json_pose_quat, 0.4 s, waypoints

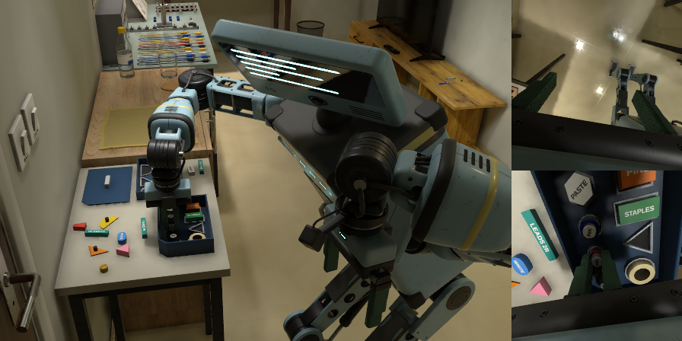R 437 -255 820, 0 0 -100, -98 20 0, 15. L 297 362 1095, 0 0 -100, 0 -100 0, 110. Base. Camera 636 839 1641, -32 -80 -52, -93 37 0
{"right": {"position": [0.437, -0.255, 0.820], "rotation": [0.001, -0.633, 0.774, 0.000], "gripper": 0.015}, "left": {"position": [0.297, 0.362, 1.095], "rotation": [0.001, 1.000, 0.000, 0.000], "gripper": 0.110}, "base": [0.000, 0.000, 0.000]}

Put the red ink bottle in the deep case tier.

{"right": {"gripper": 0.025}, "left": {"position": [0.297, 0.361, 1.095]}}
